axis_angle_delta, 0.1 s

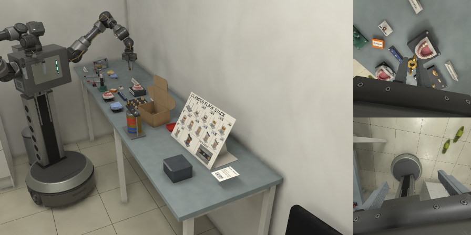R 342 -182 350, 0 0 -100, 0 -100 0, 110. L 377 554 206, -1 1 -100, 94 35 0, 19. Base. Camera 2263 -1038 1039, -59 66 -46, 75 66 -1

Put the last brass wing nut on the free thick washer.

right position: 0.0 0.0 0.0; rotation: 0.65 0.75 0.05 0.1
left position: 4.6 -3.3 1.1; rotation: -0.54 -0.84 -0.07 0.3; gripper: 0.7
base: 0.0 0.0 0.0
